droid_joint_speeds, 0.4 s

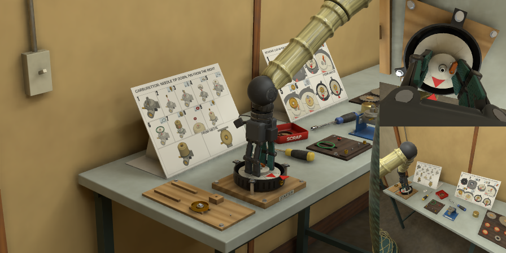R joints 125 35 38 122 -78 -51 -106, 617 -156 70, 1 0 -100, -9 -100 0, 54. Torso joints 655. Camera -315 1297 809, 60 -73 -34, -77 -63 -1

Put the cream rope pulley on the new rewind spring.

[0.00, 0.00, -0.01, 0.00, 0.00, 0.01, 0.00, 0.61, 0.000]
